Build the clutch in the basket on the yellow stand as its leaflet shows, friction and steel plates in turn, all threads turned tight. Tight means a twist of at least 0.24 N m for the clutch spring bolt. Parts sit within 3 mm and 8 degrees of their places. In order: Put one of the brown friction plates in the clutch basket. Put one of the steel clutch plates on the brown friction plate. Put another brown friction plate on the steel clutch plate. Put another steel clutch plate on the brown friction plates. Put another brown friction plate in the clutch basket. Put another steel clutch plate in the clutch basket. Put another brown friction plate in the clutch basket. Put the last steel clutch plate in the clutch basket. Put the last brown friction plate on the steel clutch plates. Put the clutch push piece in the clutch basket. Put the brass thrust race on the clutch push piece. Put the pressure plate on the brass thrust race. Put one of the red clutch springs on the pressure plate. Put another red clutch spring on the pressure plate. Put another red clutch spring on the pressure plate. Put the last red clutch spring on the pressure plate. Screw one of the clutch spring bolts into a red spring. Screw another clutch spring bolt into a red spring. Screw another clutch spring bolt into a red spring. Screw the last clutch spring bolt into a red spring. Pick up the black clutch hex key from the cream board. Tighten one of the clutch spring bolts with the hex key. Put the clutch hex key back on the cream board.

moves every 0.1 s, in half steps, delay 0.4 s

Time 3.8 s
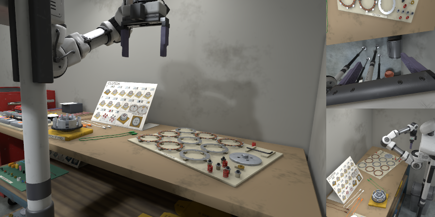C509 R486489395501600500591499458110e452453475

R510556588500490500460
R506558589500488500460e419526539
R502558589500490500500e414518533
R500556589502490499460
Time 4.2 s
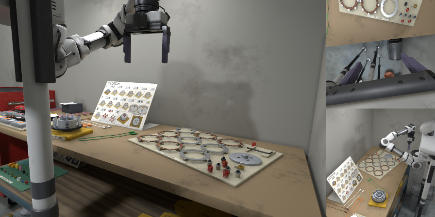C509 R487492401501600500592499460110e448459480

R498558590502490499460
R496558591500490500460e419518516
R491556588500490500468e417508510
R486556588502490499500
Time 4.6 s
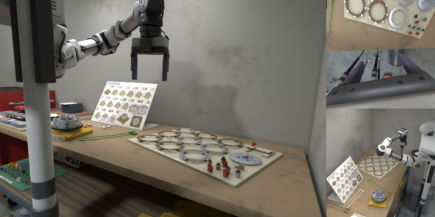C509 R489505420500600499594500467096e432467490

R485558588500490500500
R483558589500490500500
R479558586502490499500
R477558585502490499500
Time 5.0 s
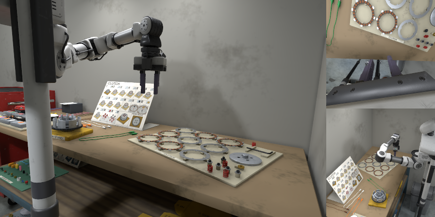C509 R488519442500600499597500475031e415473494

R474560583500488500500
R472564578501488502500
R474572571503490501500
R475580562502490499500
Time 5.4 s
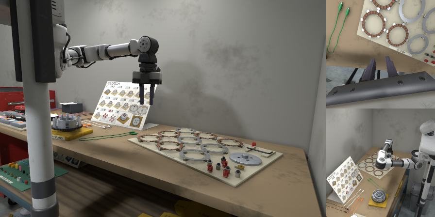C509 R484532461500600500598500483028e401482495

R479584550500490500500
R485584535500492500500
R491570518
R496550506502498499500
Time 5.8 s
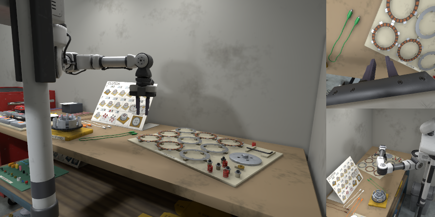C509 R479544476500600500599500490028e389490493

R498524501
R500506500500498500500
hold
hold
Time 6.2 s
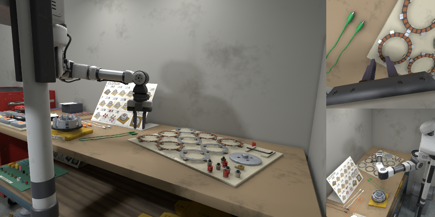C509 R474564486500600499600500496028e385499492

hold
R498512501
R496526501
R496528501e497522497
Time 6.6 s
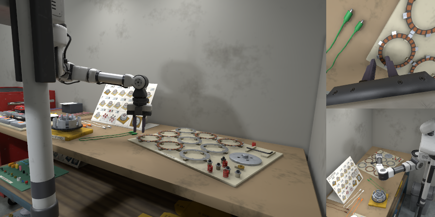C509 R474567486500600500600500498028e385500492

R497522499
R498518501501498497500
R498516501
R500510500500500500500
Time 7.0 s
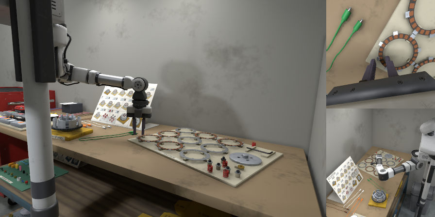C509 R474571487500600500600500498028e385501492

hold
hold
R500498500500500500481
hold
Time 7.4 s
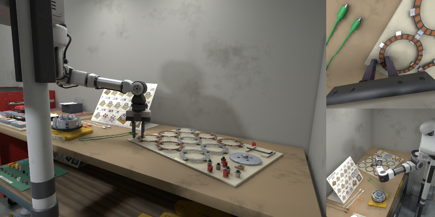C509 R473574486501600500600499498028e384505491

R500500500
hold
hold
hold
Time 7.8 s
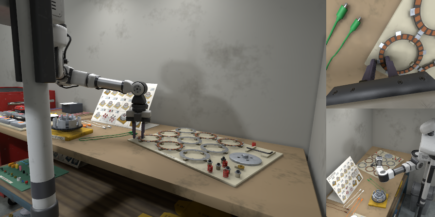C509 R474574487501600500600499498028e384505491

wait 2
R500480500
R498454501
R489426504500496500500
R476408511500490500500
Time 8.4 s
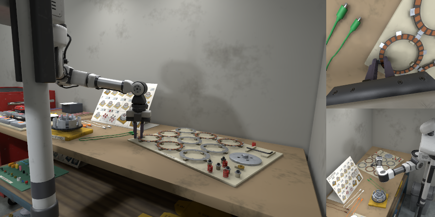C509 R474574487501600500600499498018e384505491

R457406517500488500500
R438416522498488501500
R420436526498488501500e422478464
R408454528500488500500
